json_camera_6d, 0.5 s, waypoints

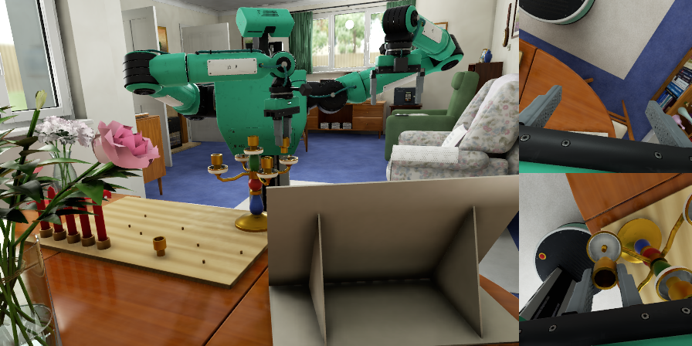R 68 -94 1045, 5 96 26, -63 23 -74, 29. L 384 -206 1024, 4 96 26, 99 -2 -11, 110. Base. Camera 427, -5 -96 -26
{"right": {"position": [0.068, -0.094, 1.045], "rotation": [0.777, 0.129, -0.617, -0.628, 0.233, -0.743], "gripper": 0.029}, "left": {"position": [0.384, -0.206, 1.024], "rotation": [0.101, -0.264, 0.959, 0.994, -0.016, -0.109], "gripper": 0.110}, "base": [0.000, 0.000, 0.000]}

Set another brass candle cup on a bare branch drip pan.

{"right": {"position": [0.072, -0.091, 1.041], "rotation": [0.774, 0.129, -0.620, -0.631, 0.232, -0.740], "gripper": 0.017}, "left": {"position": [0.383, -0.207, 1.024], "rotation": [0.101, -0.263, 0.960, 0.994, -0.016, -0.109], "gripper": 0.110}, "base": [0.000, 0.000, 0.001]}
